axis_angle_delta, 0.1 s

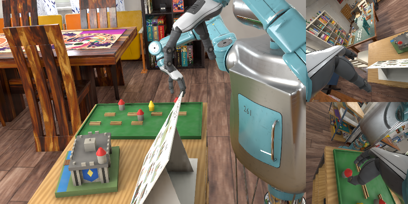R 101 -598 81, 0 0 -100, -18 98 0, 47, tips 15 15 125, 23 78 126, 6 78 125. L 433 99 475, 0 0 -100, -100 0 0, 96, tips 15 12 123, 21 -106 124, 4 -106 125. Base. Camera 859 812 734, -38 -84 -40, -89 44 -8

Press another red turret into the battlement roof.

right gripper: 4.8; middle: 0.0 0.0 0.0
base: 0.0 0.0 0.0
